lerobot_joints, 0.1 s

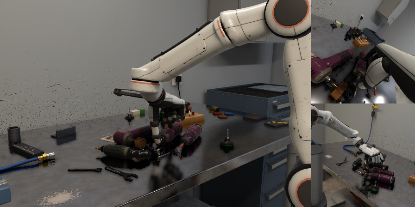R joints 59 7 112 -81 76 87, 170 -542 46, -19 -19 -96, -72 -65 27, 62, tips 21 11 177, 20 128 178, 9 62 98, -14 57 87, -30 57 78. Torso joints 387. Camera 586 364 347, -38 -90 -19, -92 39 1
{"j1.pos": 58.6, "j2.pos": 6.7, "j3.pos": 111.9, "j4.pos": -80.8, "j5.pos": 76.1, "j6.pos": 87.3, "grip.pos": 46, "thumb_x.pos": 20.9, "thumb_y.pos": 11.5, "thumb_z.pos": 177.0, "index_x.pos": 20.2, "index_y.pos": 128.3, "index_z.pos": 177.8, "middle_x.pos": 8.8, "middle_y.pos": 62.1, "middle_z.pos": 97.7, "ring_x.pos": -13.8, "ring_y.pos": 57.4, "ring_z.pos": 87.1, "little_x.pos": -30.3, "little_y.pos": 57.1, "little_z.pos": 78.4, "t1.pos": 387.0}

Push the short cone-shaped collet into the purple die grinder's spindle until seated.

{"j1.pos": 59.7, "j2.pos": 7.0, "j3.pos": 111.7, "j4.pos": -78.1, "j5.pos": 74.8, "j6.pos": 85.8, "grip.pos": 35, "thumb_x.pos": 21.9, "thumb_y.pos": 23.5, "thumb_z.pos": 176.0, "index_x.pos": 22.3, "index_y.pos": 109.3, "index_z.pos": 177.8, "middle_x.pos": 8.8, "middle_y.pos": 62.0, "middle_z.pos": 96.8, "ring_x.pos": -14.6, "ring_y.pos": 58.1, "ring_z.pos": 86.0, "little_x.pos": -29.9, "little_y.pos": 57.3, "little_z.pos": 78.1, "t1.pos": 386.4}
